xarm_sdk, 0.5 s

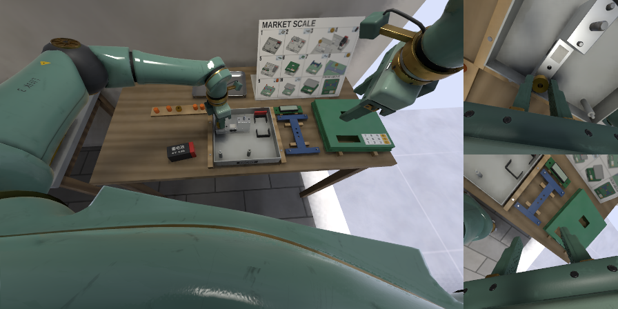R 426 -209 309, 34 0 -94, 88 -34 32, 62. L 498 129 70, 1 0 -100, -81 -58 0, 26. Base. Camera 123 12 566, 44 8 -90, 19 -98 0
right.set_servo_cartesian([425.7, -209.2, 309.5, 161.3, -6.8, 71.1])
right.set_gripper_position(477)
left.set_servo_cartesian([498.4, 129.3, 69.5, -179.8, -0.2, -54.4])
left.set_gripper_position(197)
base.move(0.0, 0.0, 0.0)

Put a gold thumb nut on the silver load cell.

right.set_servo_cartesian([425.2, -209.3, 309.9, 161.3, -6.9, 71.1])
left.set_servo_cartesian([494.2, 127.1, 69.9, -179.7, -0.2, -118.9])
left.set_gripper_position(140)
base.move(-0.1, 0.0, 0.0)
